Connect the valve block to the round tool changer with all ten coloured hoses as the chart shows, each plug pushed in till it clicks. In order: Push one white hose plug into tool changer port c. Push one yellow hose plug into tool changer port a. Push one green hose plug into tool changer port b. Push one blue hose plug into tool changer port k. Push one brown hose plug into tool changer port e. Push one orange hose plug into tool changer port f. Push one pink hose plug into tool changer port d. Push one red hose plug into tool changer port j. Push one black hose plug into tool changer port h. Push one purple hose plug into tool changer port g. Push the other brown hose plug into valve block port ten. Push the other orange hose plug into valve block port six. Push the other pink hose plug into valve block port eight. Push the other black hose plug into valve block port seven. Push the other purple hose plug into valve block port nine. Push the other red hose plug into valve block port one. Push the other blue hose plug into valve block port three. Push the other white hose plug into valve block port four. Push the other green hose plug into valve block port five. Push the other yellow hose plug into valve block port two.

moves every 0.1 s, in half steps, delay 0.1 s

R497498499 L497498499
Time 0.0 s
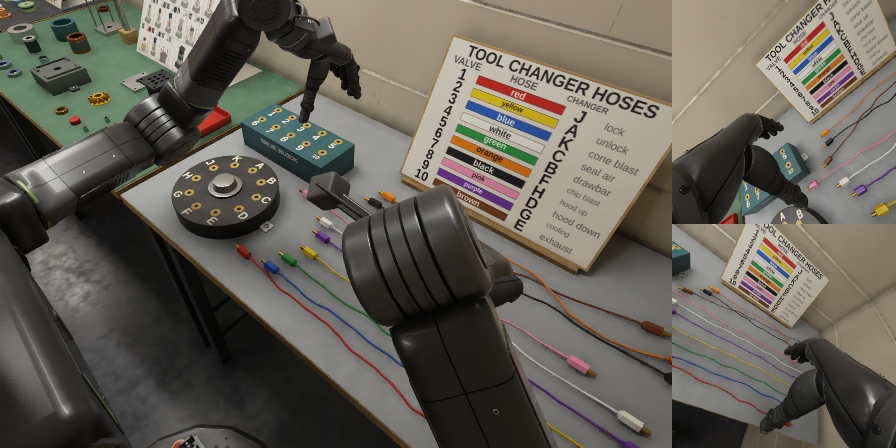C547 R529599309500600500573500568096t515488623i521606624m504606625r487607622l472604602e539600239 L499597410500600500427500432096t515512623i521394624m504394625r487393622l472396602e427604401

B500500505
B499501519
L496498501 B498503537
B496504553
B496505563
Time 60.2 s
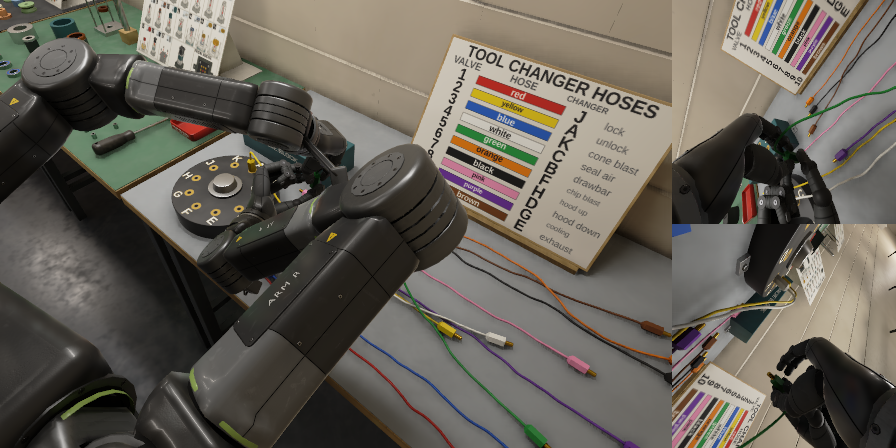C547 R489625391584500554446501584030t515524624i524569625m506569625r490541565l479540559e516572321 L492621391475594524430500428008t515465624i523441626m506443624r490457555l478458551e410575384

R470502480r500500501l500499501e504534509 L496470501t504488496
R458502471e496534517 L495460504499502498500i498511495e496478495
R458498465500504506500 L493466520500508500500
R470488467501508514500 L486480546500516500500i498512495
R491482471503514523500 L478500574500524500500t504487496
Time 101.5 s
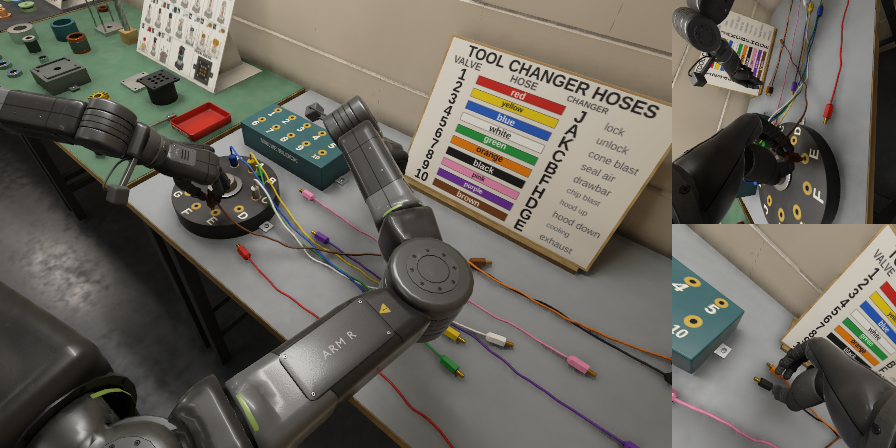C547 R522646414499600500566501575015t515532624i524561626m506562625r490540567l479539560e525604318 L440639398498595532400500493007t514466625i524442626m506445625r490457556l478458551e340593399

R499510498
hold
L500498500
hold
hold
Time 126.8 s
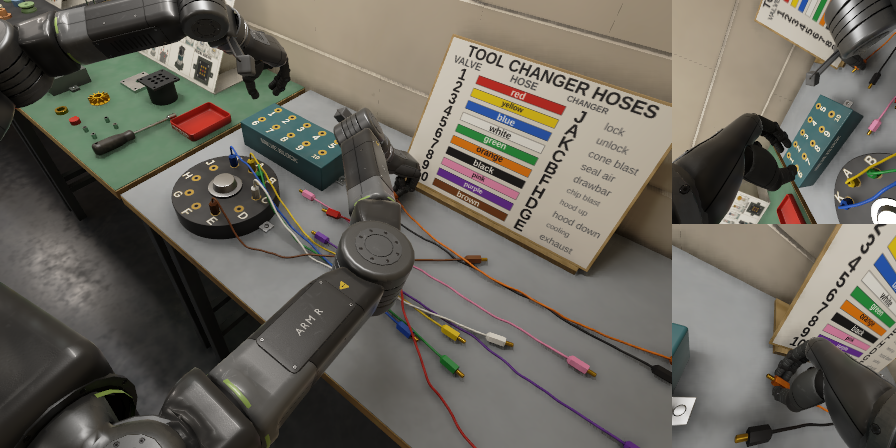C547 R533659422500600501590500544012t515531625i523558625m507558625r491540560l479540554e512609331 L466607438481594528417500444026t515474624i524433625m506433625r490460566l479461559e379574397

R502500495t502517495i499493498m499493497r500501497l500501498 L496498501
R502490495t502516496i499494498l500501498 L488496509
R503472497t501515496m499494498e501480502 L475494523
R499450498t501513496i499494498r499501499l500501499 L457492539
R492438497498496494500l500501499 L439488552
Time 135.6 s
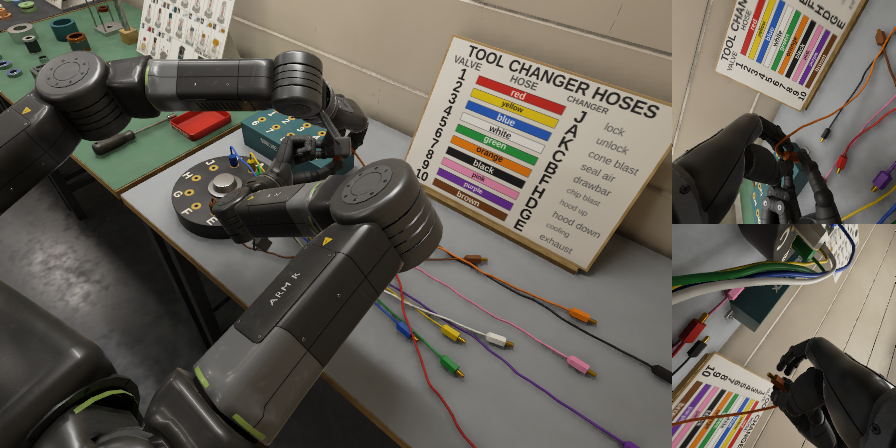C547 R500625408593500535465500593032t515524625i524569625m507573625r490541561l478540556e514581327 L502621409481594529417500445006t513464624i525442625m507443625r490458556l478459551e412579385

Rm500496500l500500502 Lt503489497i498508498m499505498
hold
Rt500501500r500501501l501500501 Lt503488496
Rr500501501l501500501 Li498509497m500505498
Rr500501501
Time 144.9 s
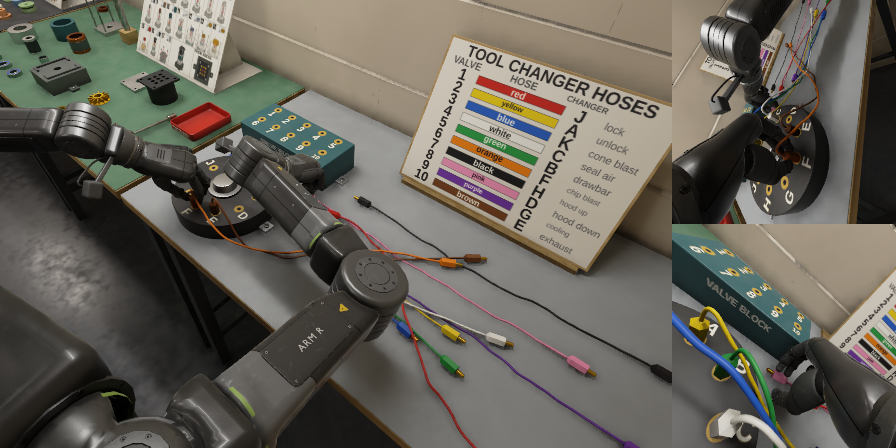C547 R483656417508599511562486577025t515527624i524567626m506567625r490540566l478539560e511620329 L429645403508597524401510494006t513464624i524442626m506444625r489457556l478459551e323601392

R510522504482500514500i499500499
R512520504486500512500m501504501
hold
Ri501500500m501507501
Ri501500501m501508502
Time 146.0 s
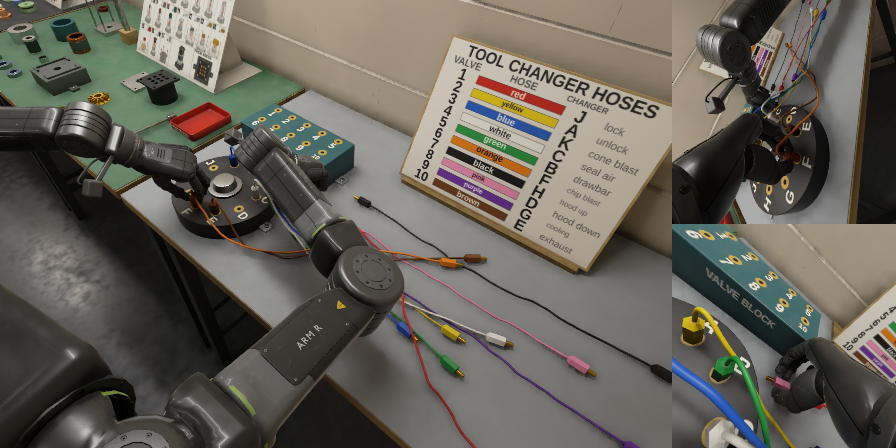C547 R483658418500600502562499578017t515528625i524561626m507558625r490540566l478539560e510620330 L429645404508597524401509494006t513464624i524442626m506444625r489457556l478459551e323601392

Ri500494500
Ri500494500
Rt500501500i500494500
Rt500505499i499498499m500499500 L501492497
Rt501512497i498496498m500496499r500500498l500500498
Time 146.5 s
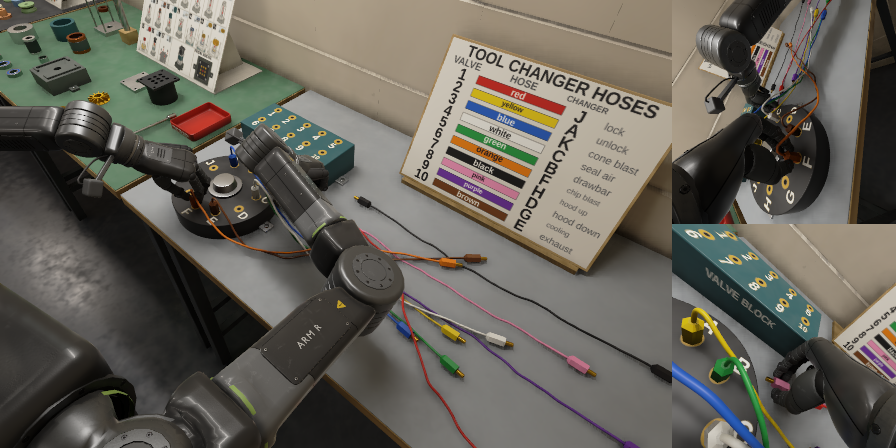C547 R483658418500600502562499578015t515527625i524555626m506558625r490540566l478539560e510620330 L429645404508597524401509494006t513464624i524442626m506444625r489457556l478459551e323601392

Rt502519495i498493497m499494498r500500497l501500497
R504504499t502520494i498492497m499494497
Ri498491497m499493497r500500497l501501497
Rr500500497
Rl500500498
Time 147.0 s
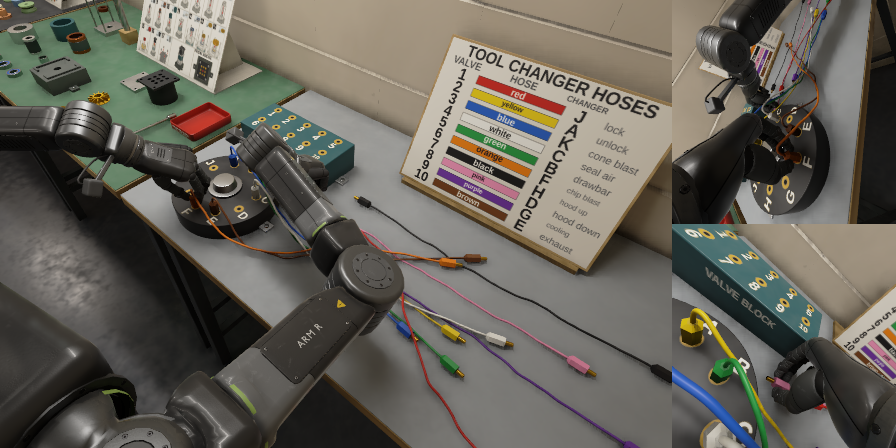C547 R483659418500600501562499578012t515529624i523555626m506557625r490540561l479540555e509620330 L429645404508597524401510494006t514464624i524442626m506444625r489457556l478459551e323601392

Rr500500497l500500498
R503502497t501518495i499492497m500494497l500500498
R503492497t501516496i499493497m500495498r500501497l500501498 L501496497t503489496i498507497m500503497r500501502l501500501
R503480497t501514496i499494497m500496498l500501498 L501498497t502500499i499498499m501495499r500502506l501502505
R503458497t501513497 Lt501508500i500491500m501489500r500502509l501502507
R505440496499500498500i499494498r499501499l500501499e503464507 L499498496t501510500i500491500m500489501l501502506
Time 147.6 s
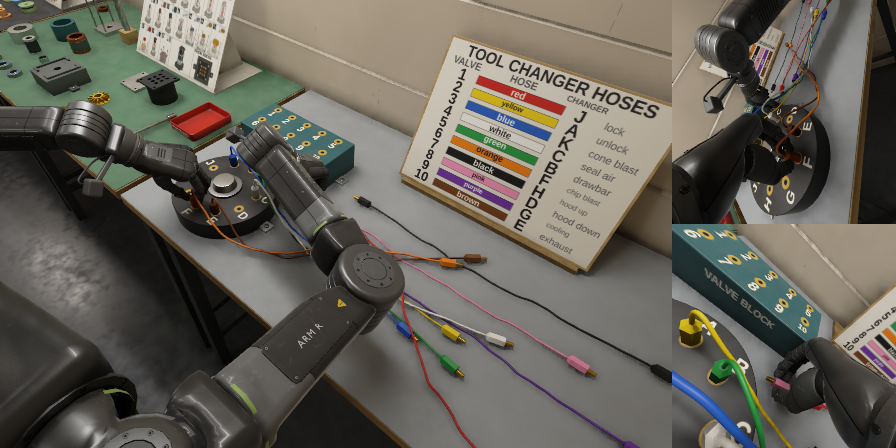C547 R484657418500600501562500578012t515529624i524556625m506557625r490541557l478541552e510619330 L429645404508597524401510494010t514466624i524440626m506441624r490459560l478460554e323601391

R514432488497494488500t501512497l500501499e510456503 Lt501509500i500493500m500493501r500500504
R527436476497488475500i499495498e517456495 Lt500504500i500498499r500500502l500500502
R534448467496484467500m500496498r500501499e525462488
R539456463495482465500t500511497i499495498 Lt500499500i500501500
R539462463494482464500 L501488497
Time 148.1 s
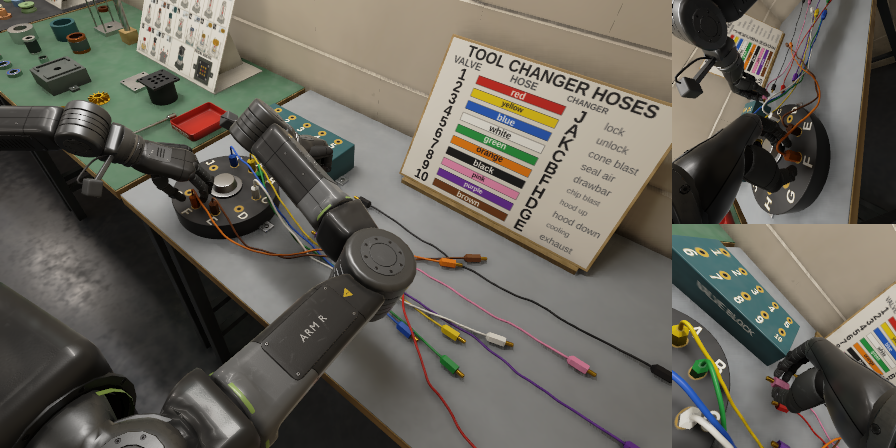C547 R489643413516599499555492583013t515529625i524556625m506557625r490542556l478542551e515609329 L429645404508597524401510494027t515475624i524433625m506432625r490460566l478461559e323601391

R540462465494482464500 L501472497
R539464463494482464500t501511497 L501450497
R539462463494482464500 L506434498501498502500
R538464461494482464500 L524428501501494502500
R539464463494482464500 L545430506501490504500
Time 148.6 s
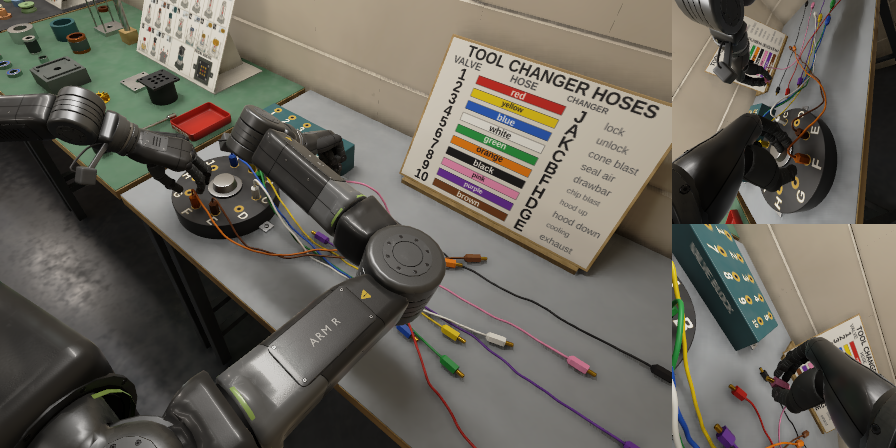C547 R501632404549587500535481592013t515529625i524556625m507558625r490543556l478542551e522602322 L430634404507597524401509492026t515474624i524433625m506432625r490460566l478461559e325596393

R536468466494482464500 L575440511503484503500e586460537
R532472472494482464500 L597446515504480505500
R522476478494482464500 L608452517504478505500
R514482486494482464500e508476488 L609452519505476507500
R504486494494482464500e499476498 L609450519504476505500
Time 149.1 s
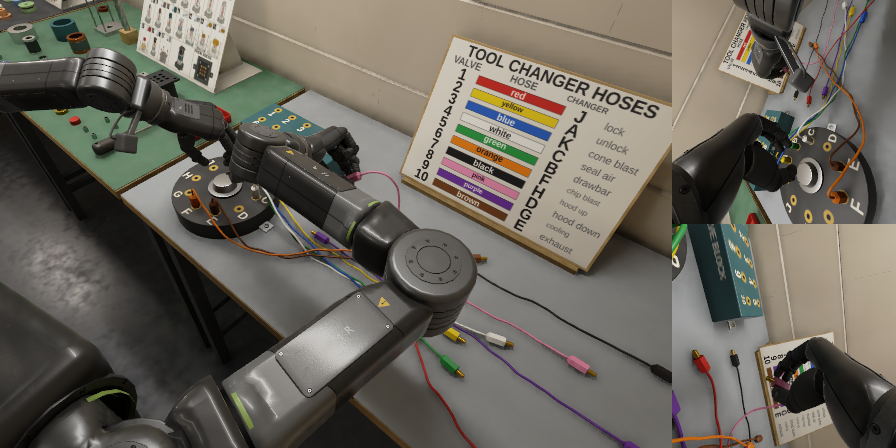C547 R509626398573568505513478597013t515529625i524556625m507558625r490543556l478542551e527597317 L453621408499596527403505476026t515474624i524433625m506432625r490460566l478461559e352587401

R496492500494482464500 L611450518506476504500
R486498508494482464500 L608452517506476504500
R479502513496482463500 L611452518504476505500
R479502517496482463500 L610450521504478505500
R476502516496482463500 L610452521504478505500e634464448
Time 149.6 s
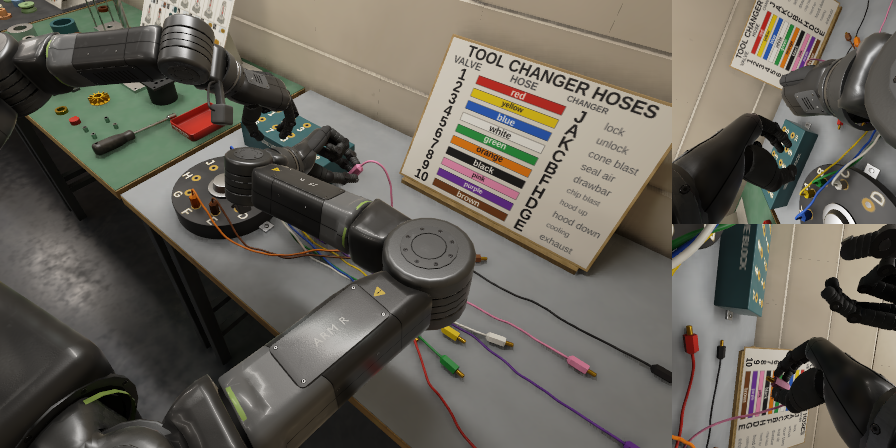C547 R507625400588545514494481598013t515529625i524556625m507558625r490543556l478542551e524594319 L477611413489596528409502459026t515474624i524433625m506432625r490460566l478461559e385577397

R479502517494482464500e483488517 L609454515506478504500e639466432
R478502515494482464500 L604462502506478504500
R481500516494482464500 L581482472505484502500
R478504515494482464500 L553504449
R480502514496482467500 L528514450
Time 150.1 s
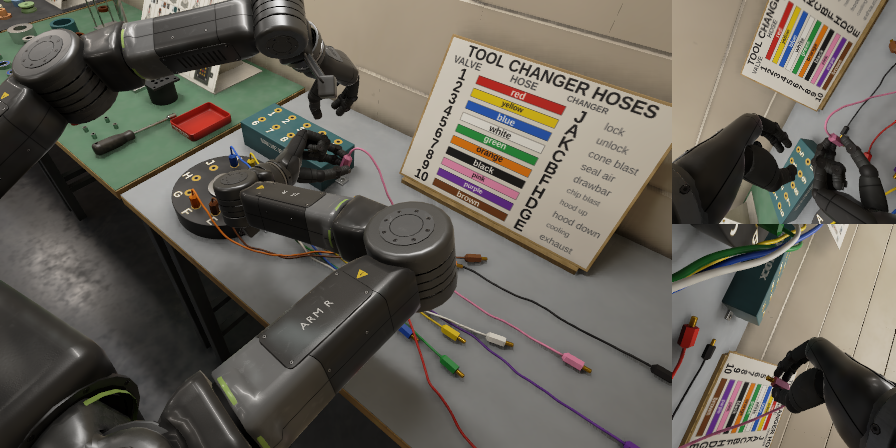C547 R502625406595515528473492596013t515529625i524556625m507558625r490543556l478542551e520592323 L502603410481594528417499444026t515474624i524433625m506432625r490459566l478461559e413572381

R480502514497484471500 L512512465502500499500
R487500510498490479500 L502506484
R491500506497494486500 L499502492
hold
R497498499499498498500
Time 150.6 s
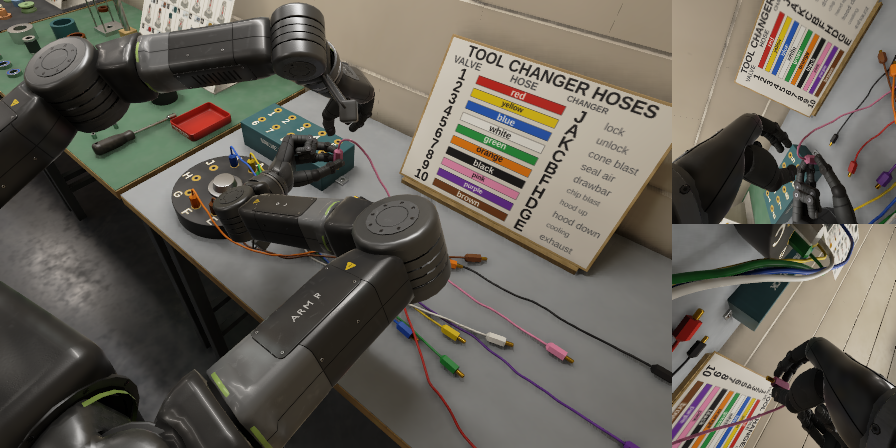C547 R500625409593500535465500593013t515529625i524556625m507558625r490543556l478542551e519591325 L504605405481594529417500444026t515474624i524433625m506432625r490459566l478461559e414573380

hold
hold
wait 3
R494498500 L494496500
hold
Ri499496499m499495498
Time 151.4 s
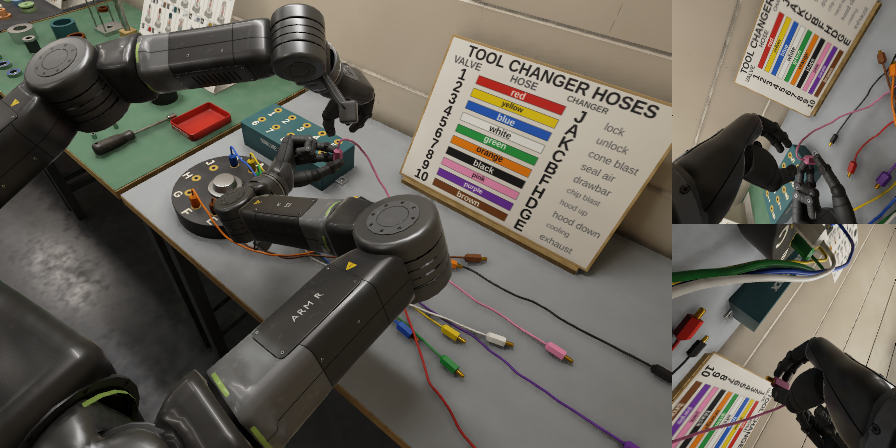C547 R499625409593500536464500593013t515529625i524556625m507558625r490543556l478542551e519591325 L503605405481594529417500444026t515474624i524433625m506432625r490459566l478461559e414573380

hold
hold
L497500499
L498506501
L498518501
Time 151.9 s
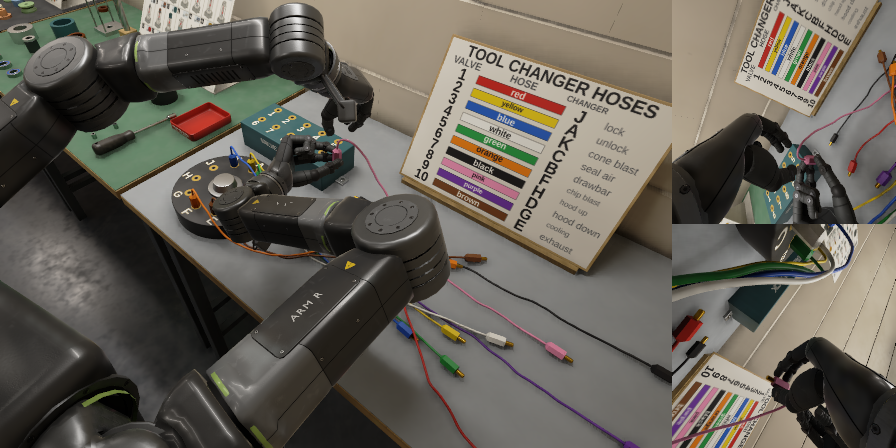C547 R499625409593500536464500593013t515530624i524556626m506557625r490543556l478542551e519591325 L503606406481594529417500444026t515474624i524433625m506432625r490459566l478461559e414573380

L497532503
L497542503
L498542505
L496534506e497512508
L493528505
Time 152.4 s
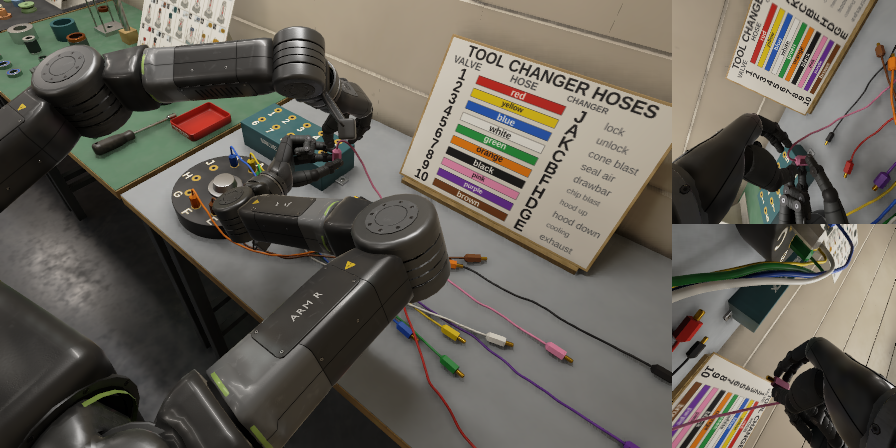C547 R499625409593500536464500593013t515530624i524557626m506557625r490543556l478542551e519591325 L503615407481594529417500444026t515474624i524433625m506432625r490459566l478461559e413577383

L491526506
L491524506i500499500
L492520507
hold
L496504500
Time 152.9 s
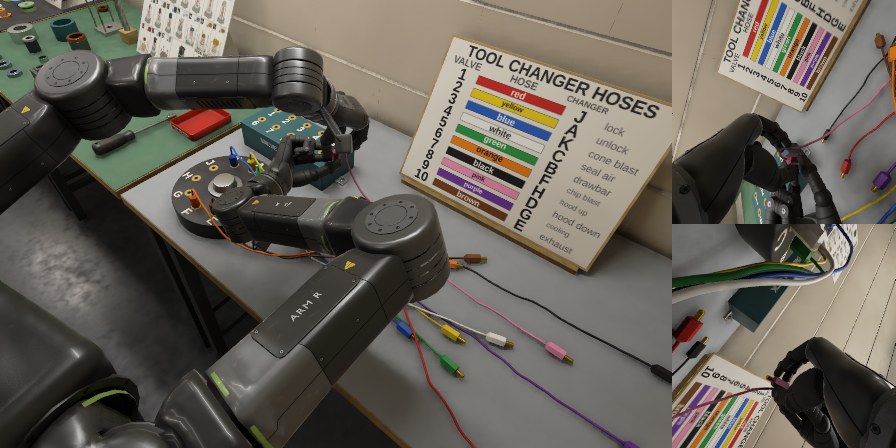C547 R499625409593500536464500593013t516530624i524557626m506557625r490543556l478542551e519591325 L502620408481594529417500444026t515474624i524432625m506432625r490459566l478461559e412579385

Li500501500
Lt500496500i500505500m500505500
hold
Li500505500m500505500
Lt500497500i500505500m500505500
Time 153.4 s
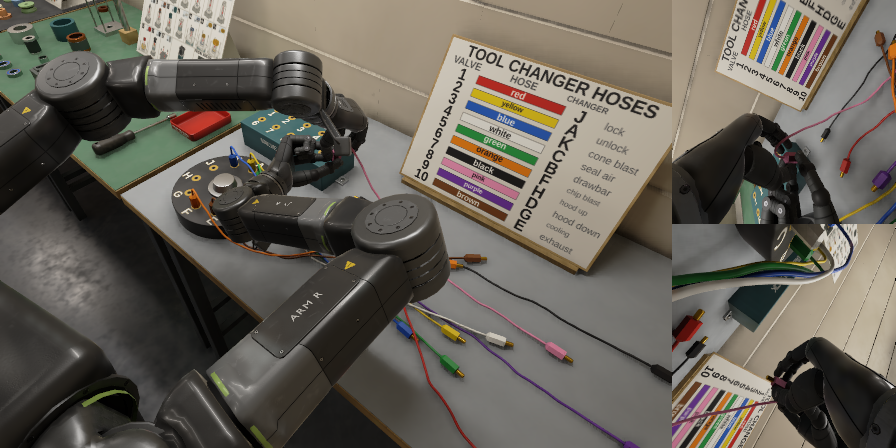C547 R499625409593500536464500593013t516530624i524557626m506557625r490543556l478542551e519591325 L502621408481594529417500444019t515470624i524436625m506437625r490459566l478461559e412580385

Lt500497500i500505500m500505500
Rt499510497i499495498 Lt500497500i500505500m500505500
Lt500501500i500506500m500501500
Li500506500
Lt500499500i499502499m500502499
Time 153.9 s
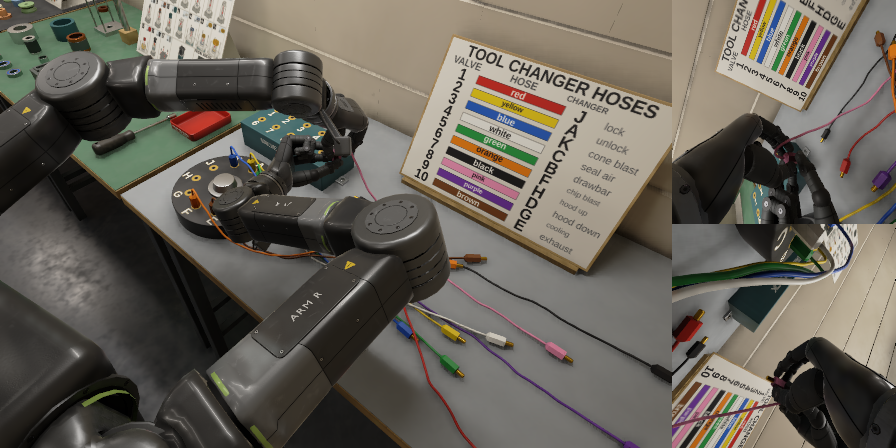C547 R499625409593500536464500593013t515529624i524556625m506557625r490543556l478542551e519591325 L502621408481594529417500444013t515470624i524443626m506441626r490459566l478461559e412579385

Lt501491498i499504498m500505498r500500499
Lt501485496i498506497m499508497r500500497l501500497
Lt501487496
Lr500500497
Lt502488496r500500497l501499498
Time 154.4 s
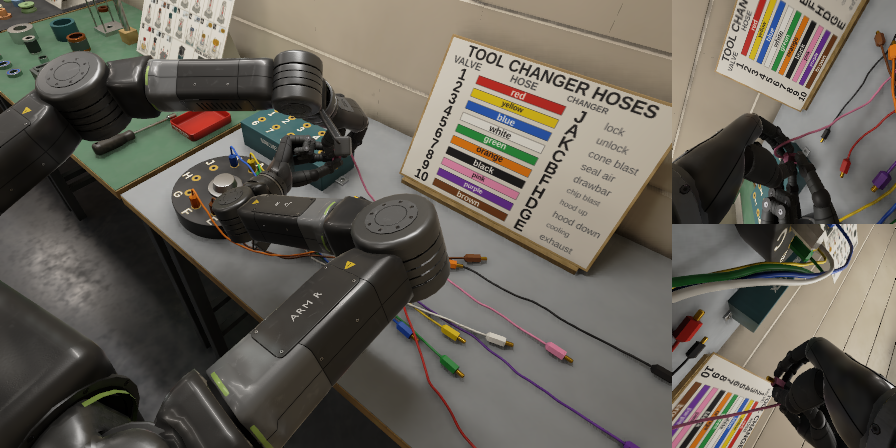C547 R499625409593500536464500593012t514529624i524556625m506556624r490543556l478542551e519591325 L502621408481594529417500444009t514467624i524443626m506443625r490460563l479461557e412580385

Lt502488497l501499498
Lr500500497l500499498
Lt502489497l500500498
Rt500508498i499496499m500498499 Lr500499497l500500498
Rt500503500i500499500m500499500
Rt500499500i500501500m500501500 Lr500499498l500499498
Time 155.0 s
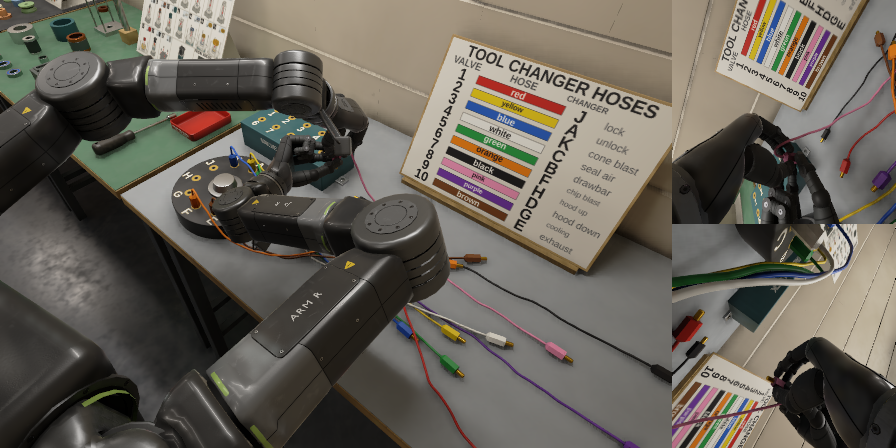C547 R499625409593500536464500593012t514529624i524556626m506557624r490543556l478542551e519591325 L502621408481594529417500444009t514466624i524443626m506442625r490459558l479460553e412580385

Rt500499500i500501500m500501500 Lt502488496i498508497m500507497r500499498
Rt500498500i500502500m500502500 Lt502486496i498509497m500508497
Rt500498500i500502500m500503501 Lt502485495i498510497m500509496r500499499l500499499
Rt500495500i500507500m500509501r500499501l500499501 Lt502484495r500499499
Rt501495500i500511500m500514502r500497503l500500503 Lt502486495
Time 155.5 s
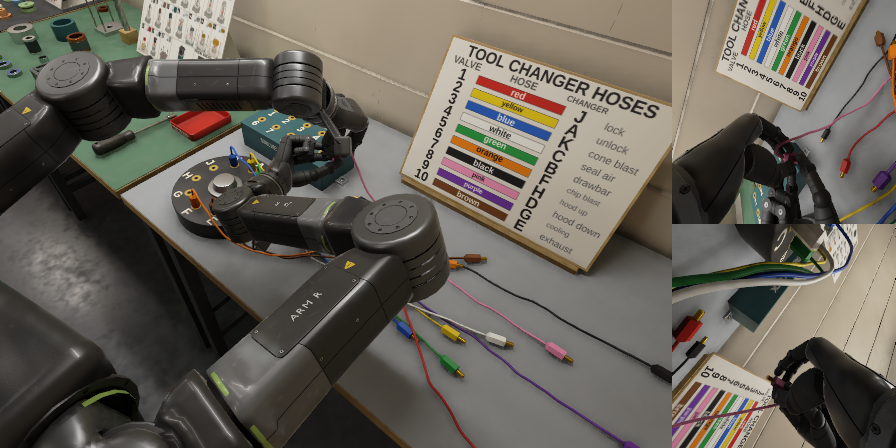C547 R499625409593500536464500593022t514525624i524562626m506561624r490542557l478542551e519591325 L502621408481594529417500444008t514466624i524443626m506443625r490457556l478458551e412580385

Rt501497500m500515502r500498506l500499504 Lt502484495i498511496
Rt501500500l501497504 Lt502486496i498509497
Rt500501500m501500500r500500503l501498505 Lt502488497m500506498
Rr500500502 Li498508497
Rr500500502
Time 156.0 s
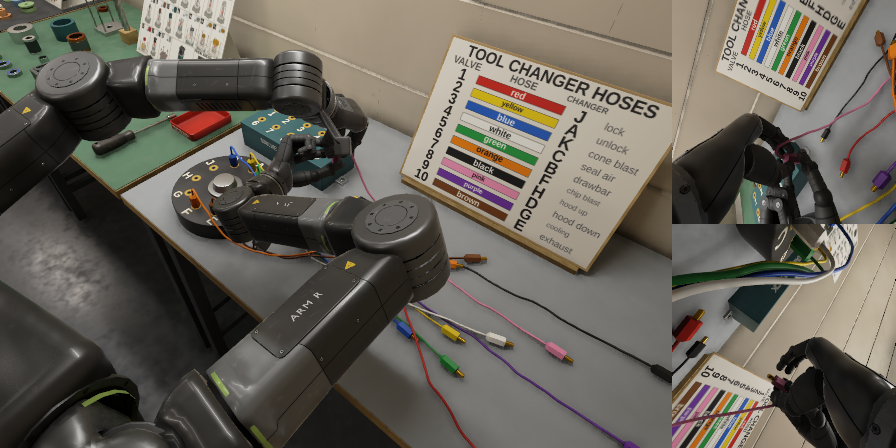C547 R499625409593500536464500593032t515524624i524570626m507571626r490540563l479539558e519591325 L502621408481594529417500444008t514467624i524444626m507444625r490457556l478458551e412580385

Rr500500502l500500502 Lm499507497
Rr500500502
Rr500500502
hold
hold
L497496499
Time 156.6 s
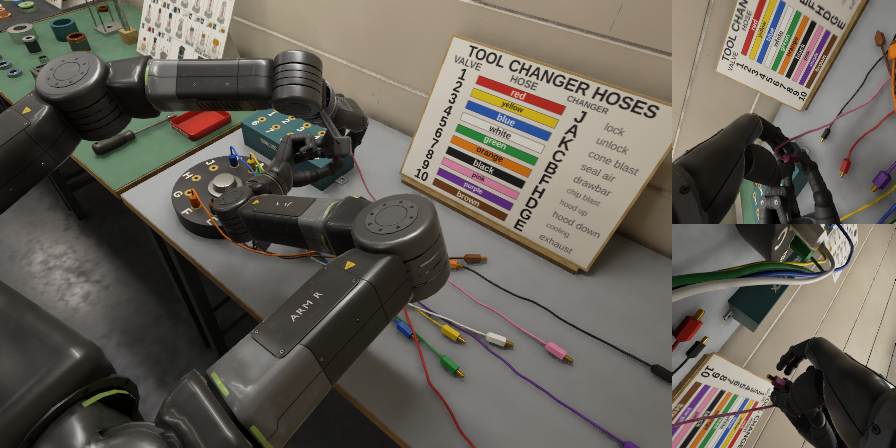C547 R499625409593500536464500593031t515524624i524570626m507570625r490540566l478539560e519591325 L502621408481594529417500444008t514467625i524444626m506445625r490457556l478458551e412580385

R487498494 L497488499
R474500489e487498512 L497476499
R457502483e478502520 L496466501
R451500479501502502500e478502520 L494462507500502500500
R460494475500504511500 L490466523500506500500
R481484473502508521500 L483476543502512499500
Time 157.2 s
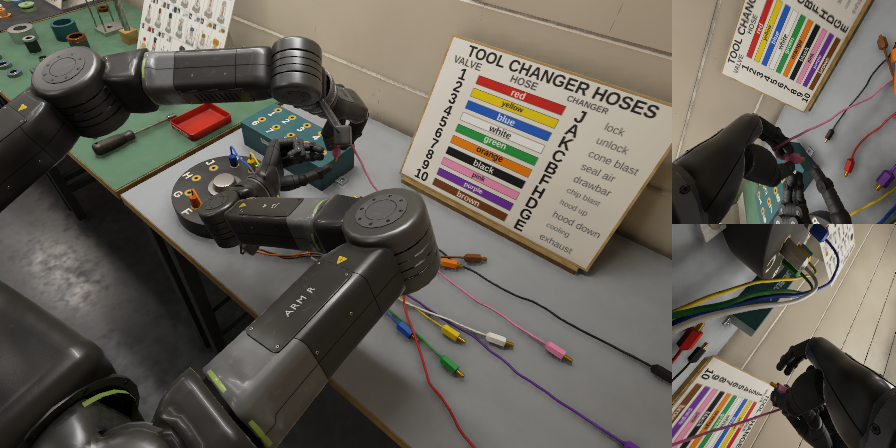C547 R491625405594503535465498594031t515524624i524570626m507570625r490540566l478539560e515591328 L502614410481594529416500446008t514468625i524444626m506445625r490457556l478458551e411576384

R506474472501514530500 L474490571502520499500
R524468473501516536500t500502500i500498500m500497500 L466498587502528499500
R531466475502516538500t500505499i499496499m499497499l501500499 L444504581504532500500
R531464475502516538500t500502500i500498500m500498500l501500500 L423510556504534500500t502484495i498509497
R530464473502516538500e530490467 L410514506504530500500t502483495m500507497e389514551
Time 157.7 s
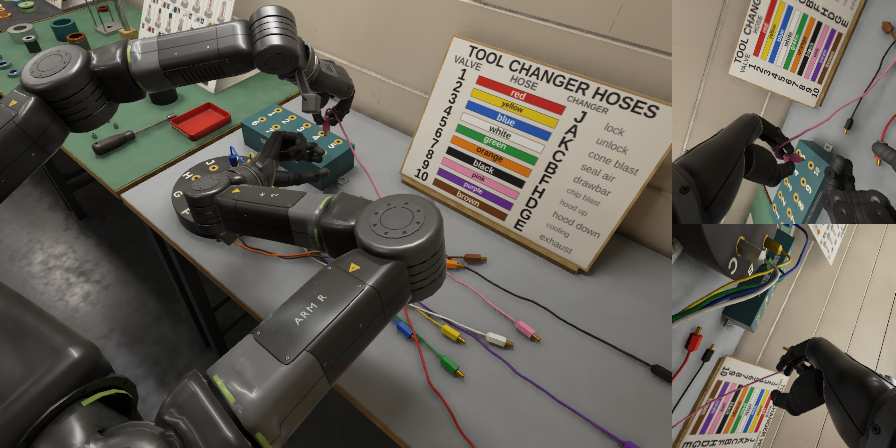C547 R495620399593527525477489597026t515527624i524567625m506567625r490540566l479539559e521591322 L494614427487593534407500463008t514467625i524444626m506445625r490457556l478458551e397581393

R529464471502516538500e529488465 L406516464502524499500t502486496i499508497m500506497e386508543
R531464470503516540500 L409518433502518499500e389506529
R534466471501516540500 L413520427500516500500t502484495i498509497m499507497e400510520
R535466475502516538500 L415522426501516502500t503483495i497510497m499508497e408510513
R533472476502516538500 L413522427501516502500t503481494m499509496e412508507
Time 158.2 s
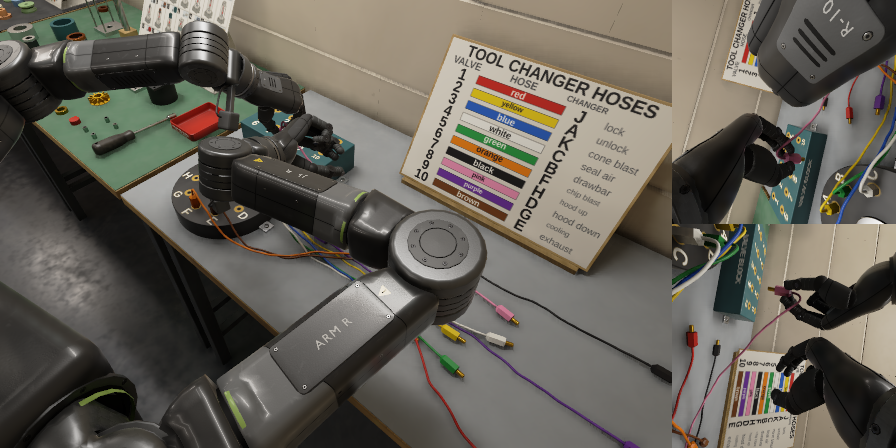C547 R503613391580559513497483598026t515526624i524567626m507567625r490540566l479539560e528589313 L470619415495592539401502483008t514467624i524444626m506445626r490457556l478458551e371583401

R529476480502516538500 L415522428501514502500i498511496
R526480485500516539500 L419526433501512502500t503480494
R519488494500516539500 L438540447499510503500
R515498500503516540500 L459554462
R509508507502516538500 L481564480498504501500
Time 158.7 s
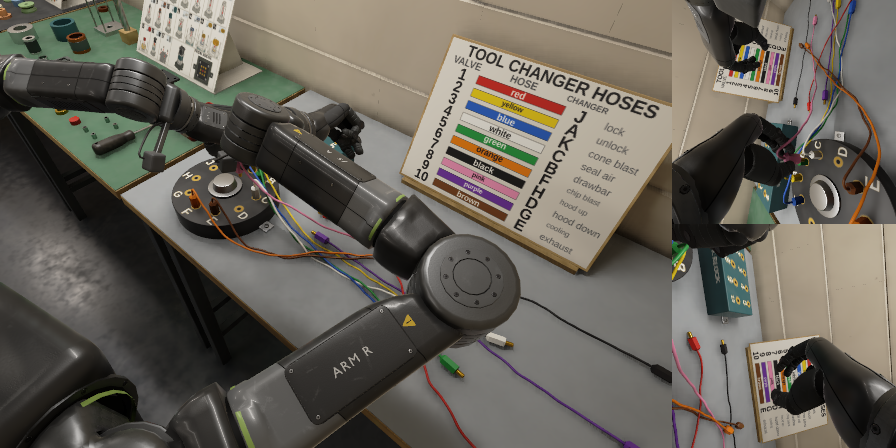C547 R508610388558582505515483597026t515526624i524567626m507567625r490540566l479539560e532591308 L453627402498592540400501493007t514467625i525445626m505445626r490457556l478458551e354587401

R509512512502516538500 L491566488t502485496i497509497m500507497
R505514513502514538500 L498552494
R503516514503514540500 L499534496
R503526514503516540500e503522497 L499514496
R503540514502516538500 L499504496
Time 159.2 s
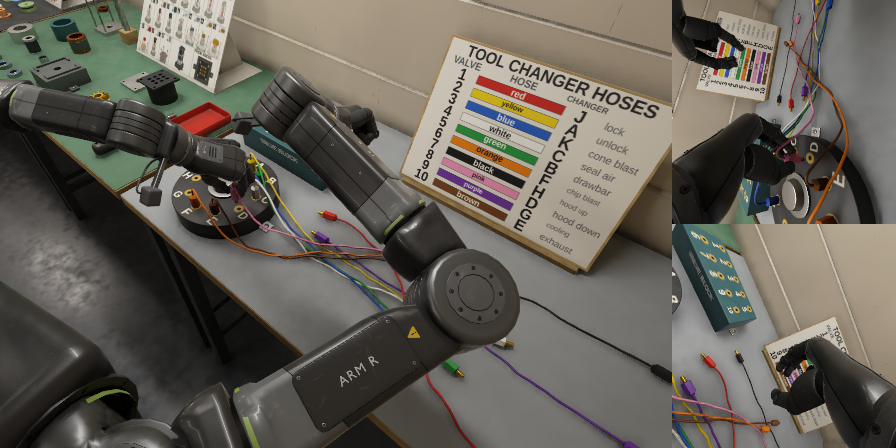C547 R509614391531595501531489594026t515526624i524567626m507567625r490540566l479539560e532596308 L452639400499592540400501494007t514467625i524444626m506445626r490457556l478458551e353594402

R504568511501514534500
R504594509502512532500
R503602507501510525500
R502590506501508519500
R501566502501506513500
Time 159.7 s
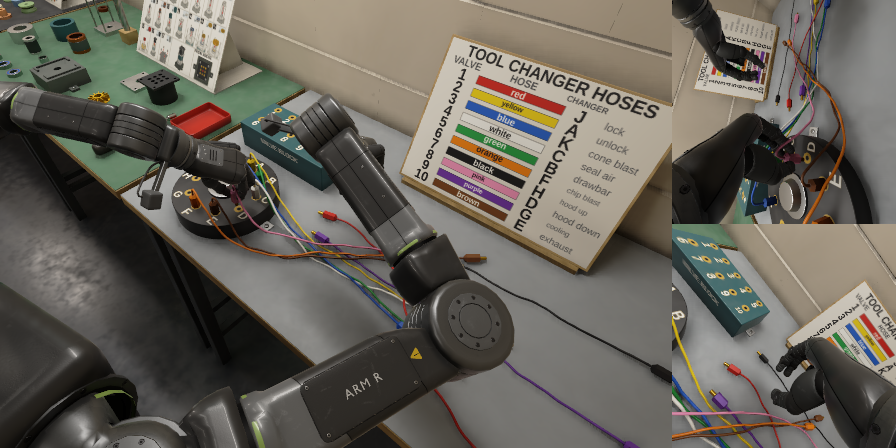C547 R509634394505600500543498590026t515526624i524567626m507567625r490540566l479539560e533609305 L452639400499592540400501494007t514467625i524444626m506445626r490457556l478458551e353594401

R498542501501504508500
R498516501
hold
R499498498
hold
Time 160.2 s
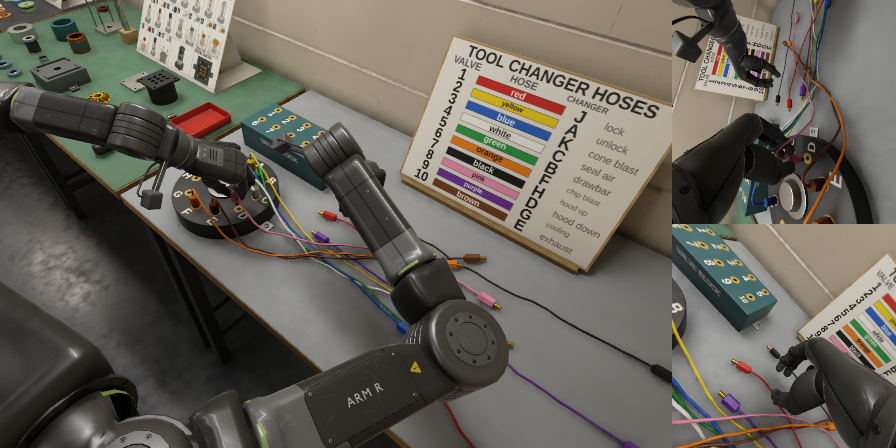C547 R509642395500600500545500589026t515526624i524567626m507567625r490540566l479539560e534613304 L452639400499592540400501494007t514467625i524444626m506445626r490457556l478458551e353594401

hold
hold
hold
hold
L501498497
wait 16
L498500501497500499500
L496502501494500496500
